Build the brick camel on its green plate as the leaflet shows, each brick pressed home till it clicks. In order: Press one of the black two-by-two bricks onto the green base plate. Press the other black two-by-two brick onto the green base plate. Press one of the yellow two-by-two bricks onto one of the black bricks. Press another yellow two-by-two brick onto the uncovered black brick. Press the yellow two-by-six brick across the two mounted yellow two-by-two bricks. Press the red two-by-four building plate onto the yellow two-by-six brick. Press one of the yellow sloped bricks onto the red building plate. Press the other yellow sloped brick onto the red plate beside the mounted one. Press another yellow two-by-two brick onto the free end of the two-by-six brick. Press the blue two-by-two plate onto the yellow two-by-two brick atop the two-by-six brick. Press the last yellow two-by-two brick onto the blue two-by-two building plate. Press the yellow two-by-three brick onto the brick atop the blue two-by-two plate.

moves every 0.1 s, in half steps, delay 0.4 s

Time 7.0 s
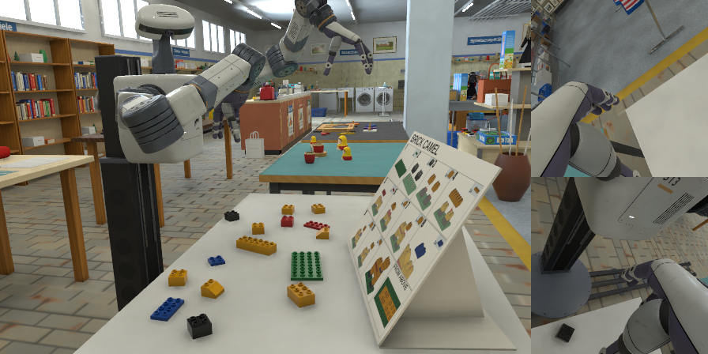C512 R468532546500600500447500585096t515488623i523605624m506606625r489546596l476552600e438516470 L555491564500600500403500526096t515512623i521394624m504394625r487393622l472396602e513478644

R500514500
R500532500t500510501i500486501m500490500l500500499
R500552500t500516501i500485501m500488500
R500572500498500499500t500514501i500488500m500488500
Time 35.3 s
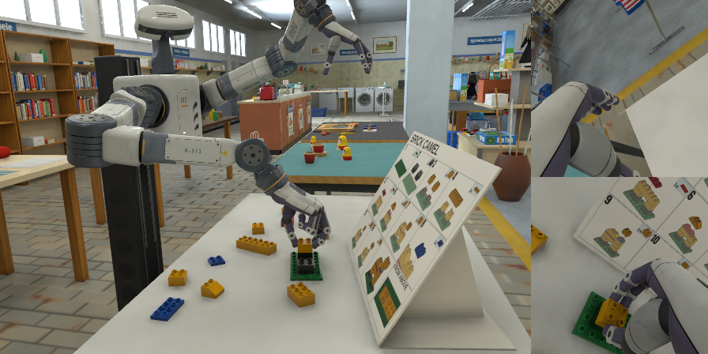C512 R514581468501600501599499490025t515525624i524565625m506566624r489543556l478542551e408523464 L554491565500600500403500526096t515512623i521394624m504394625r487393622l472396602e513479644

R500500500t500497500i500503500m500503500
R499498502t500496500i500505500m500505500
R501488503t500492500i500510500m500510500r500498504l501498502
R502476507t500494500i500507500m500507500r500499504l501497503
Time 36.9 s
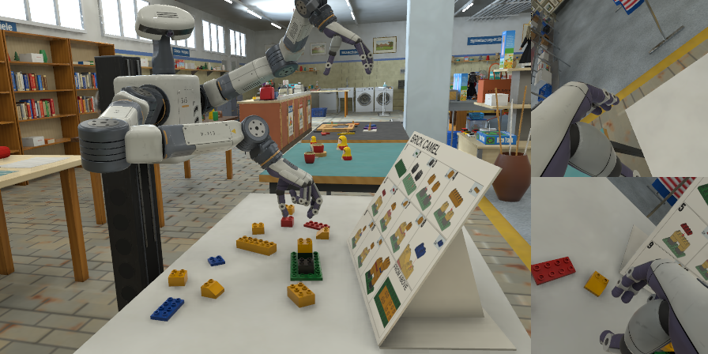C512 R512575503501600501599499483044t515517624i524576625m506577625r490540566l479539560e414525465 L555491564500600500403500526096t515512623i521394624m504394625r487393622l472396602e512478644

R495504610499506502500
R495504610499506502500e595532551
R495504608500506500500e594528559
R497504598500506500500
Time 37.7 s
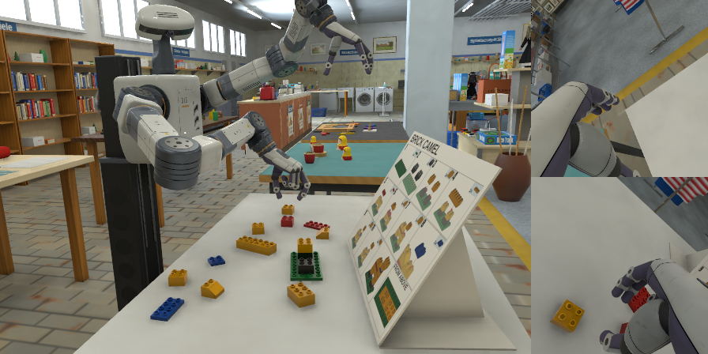C512 R510576548500600501596500473044t515517624i524576625m506577625r490540566l479539560e446537478 L555491564500600500403500526096t515512623i521394624m504394625r487393622l472396602e512479644

hold
hold
hold
R498510499
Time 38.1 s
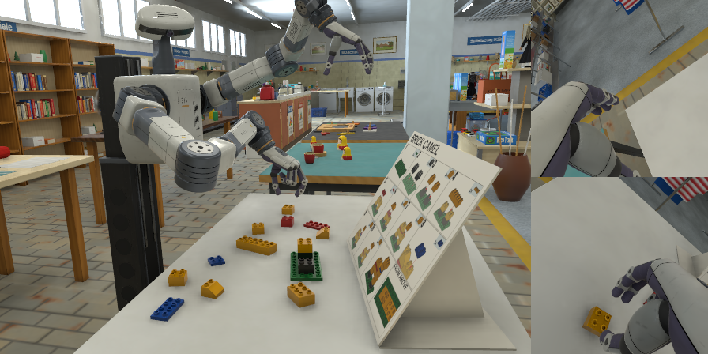C512 R510576557500600501596500471044t515517624i524576625m506577625r490540566l479539560e456541487 L555491564500600500403500526096t515512623i521394624m504394625r487393622l472396602e512478644

R498524499
R498542499
R498550499497502501500t500505500i500495500m500496500
R498544499
R500530500500500500500i500496500m500496500
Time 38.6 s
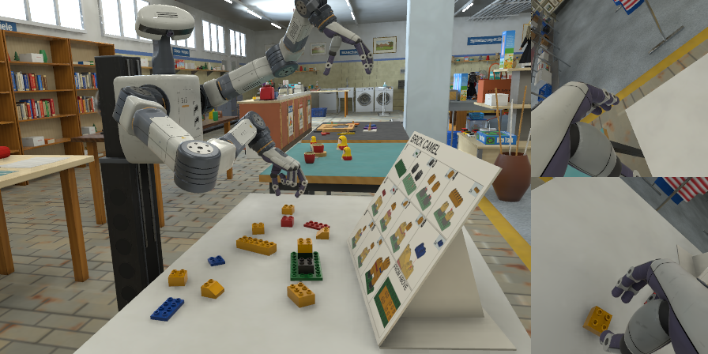C512 R510577557500600500596500471044t515517624i524576625m506577625r490540566l479539560e455542486 L555491564500600500403500526096t515512623i521394624m504394625r487393622l472396602e512478644

R500516500t500503500i500496500m500496500
Rt500503500i500496500
Rt500503500i500496500m500496500
Rt500504500i500496500m500496500
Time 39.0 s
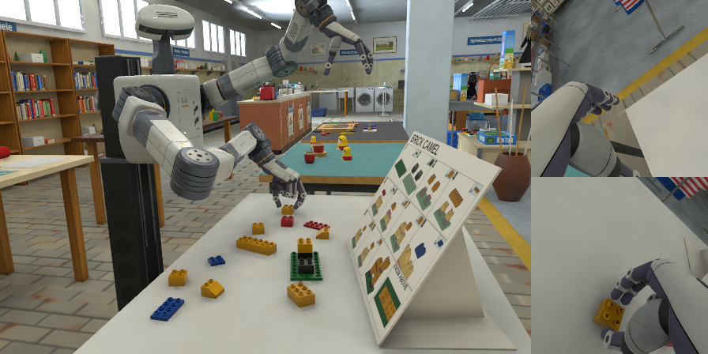C512 R510586557500600499596500471036t515521624i524572625m506573625r490540566l479539560e454546487 L555491564500600500403500526096t515512623i521394624m504394625r487393622l472396602e513479644

Rt500499500i500501500m500496501
R501498498t500505499i500497499m500499500
R500488494t501520495i499491498m500493497r500500498l500500498
R501478485t503533488i498484495m500487494r500500497e496480486
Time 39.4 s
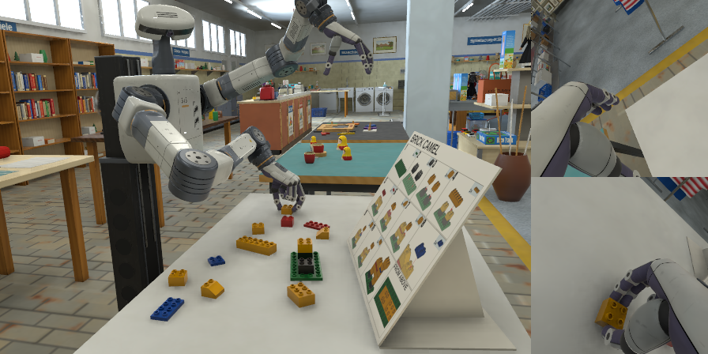C512 R509588557500600500596500471030t515523624i524568625m506569625r490540566l479539560e453547487 L555491564500600500403500526096t515512623i521394624m504394625r487393622l472396602e513478644

R502466463500498500500t504535486i498482494m499484493l501500497
R503460435500496500500t504535486i497481494m499483493r500500497
R503462410500494500500r500500497l501501497
R501468395500494500500
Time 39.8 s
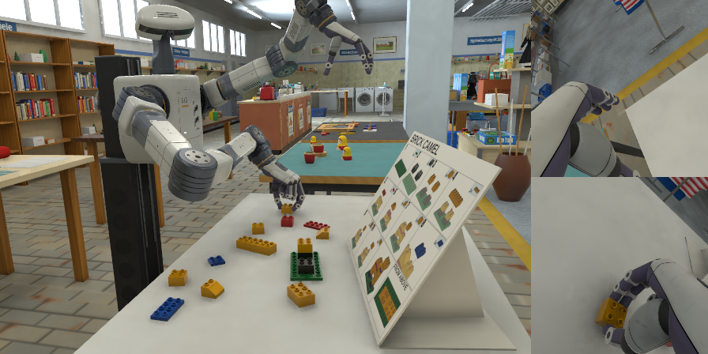C512 R509586556500600500596500471027t515526624i524567625m506568625r490540565l479539559e453546487 L555491564500600500403500526096t515512623i521394624m504394625r487393622l472396602e512479644

R504476387500494500500r500500497l500500498
R505482386500494500500l500500498e409450451
R503486383500494500500r500501497l500500498
R503486385500494500500
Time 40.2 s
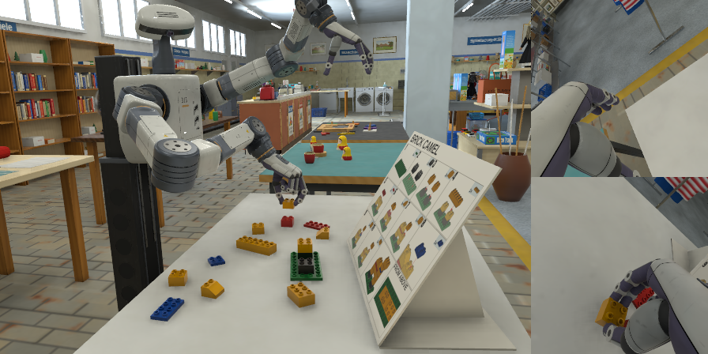C512 R510579542500600500596500474026t515527624i523567625m506567625r490540561l479540555e445539478 L555491564500600500403500526096t515512623i521394624m504394625r487393622l472396602e513478644

R503488383500494500500r500501498l500501499
R503488383501494498500
R503488383501494498500
R505488384500494500500r500501499l500501499
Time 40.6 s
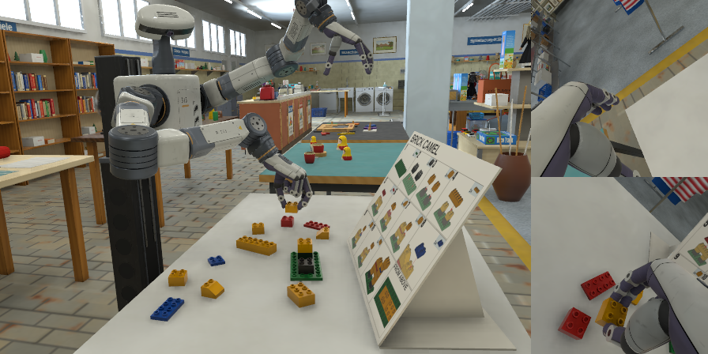C512 R511575518500600500598500478026t515527624i523567625m506567625r490541558l479540553e427529468 L555491564500600500403500526096t515512623i521394624m504394625r487393622l472396602e513478644

R505488386500492500500
R505490386500492500500
R503494383498494499500
R503500385498494499500
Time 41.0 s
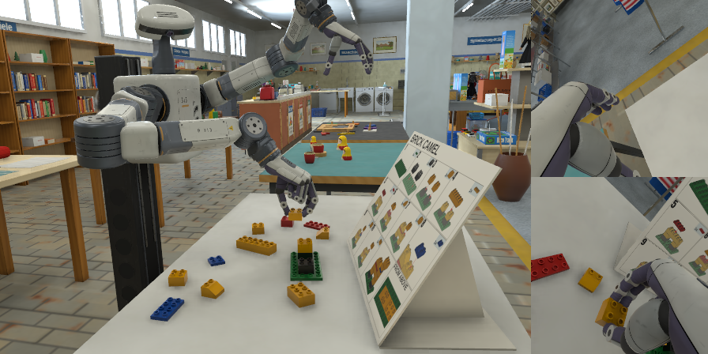C512 R511572494500600500598500482026t515527624i523567625m506567625r490541557l478541552e412523465 L555491564500600500403500526096t515512623i521394624m504394625r487393622l472396602e513478644

R502510393498494499500
R502518406500494500500
R503526435
R503526461
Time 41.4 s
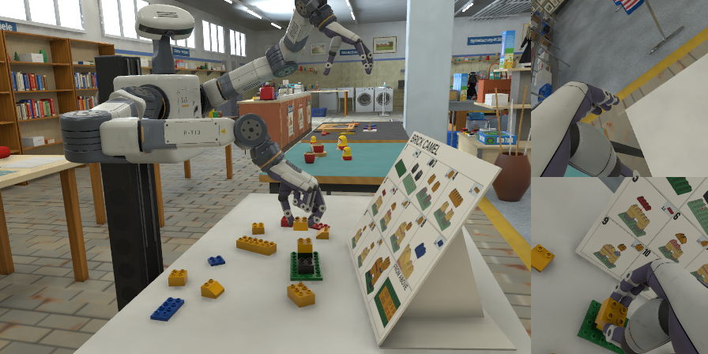C512 R512571471500600500599500487026t515527624i523567625m506567625r490542556l478541551e406520464 L555491564500600500403500526096t515512623i521394624m504394625r487393622l472396602e513478644

R501524484
R499518496
R500514500
R500508500
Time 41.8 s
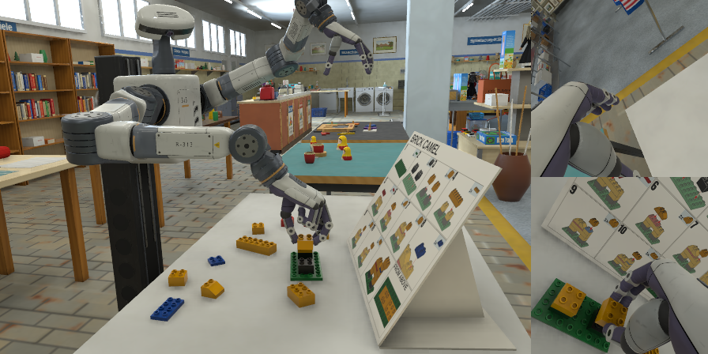C512 R512575454500600500600500490026t515527624i523567625m506567625r490542556l478541551e407521464 L555491564500600500403500526096t515512623i521394624m504394625r487393622l472396602e513478644

R500504500e503494499
hold
hold
R500500500500498500500
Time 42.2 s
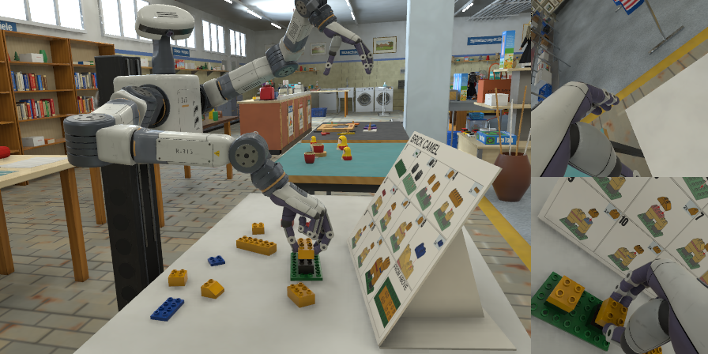C512 R512578452500600500600500490026t515527624i523567625m506567625r490542556l478541551e407522464 L555491564500600500403500526096t515512623i521394624m504394625r487393622l472396602e513478644

hold
hold
R500506500
R498510499
